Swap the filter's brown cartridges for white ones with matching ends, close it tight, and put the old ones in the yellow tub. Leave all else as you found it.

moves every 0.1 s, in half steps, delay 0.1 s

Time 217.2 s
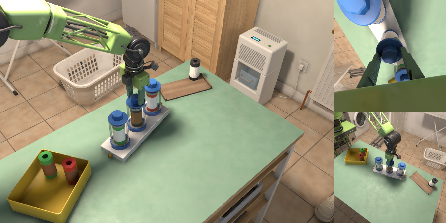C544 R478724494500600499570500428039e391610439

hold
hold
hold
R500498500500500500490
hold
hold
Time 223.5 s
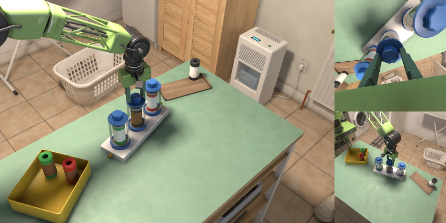C544 R478724494500600500405500469048e391610438

R500500500500578500500
R500500500500578500500
R500500500500578500500
R500500500500580500500
R500500500500580500500
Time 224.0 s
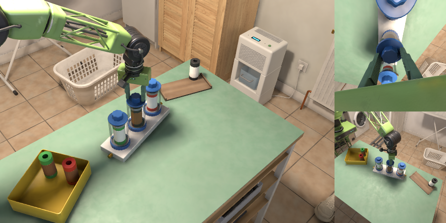C544 R478724494500600500407500536048e391610438

R500500500500578500500
R500500500500578500500
R500500500500578500500
R500500500500578500500
R500500500500578500500
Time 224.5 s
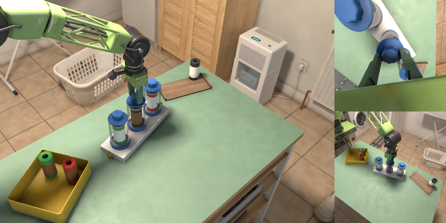C544 R478724494500600500457500590048e391610439

R500500500500580500500
R500500500500580500500
R500500500500578500500
R500500500500578500500
R500500500500578500500
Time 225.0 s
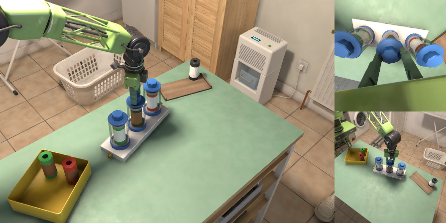C544 R478724494500600499531501595048e391610439

R500500500500578500500
R500500500500580500500
R500500500500566500500
R500500500500534500500
hold
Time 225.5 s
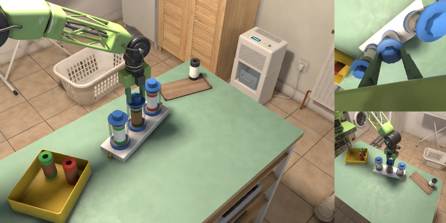C544 R478724494500600500584501555048e391610439

hold
R500500500500500500482
hold
hold
hold
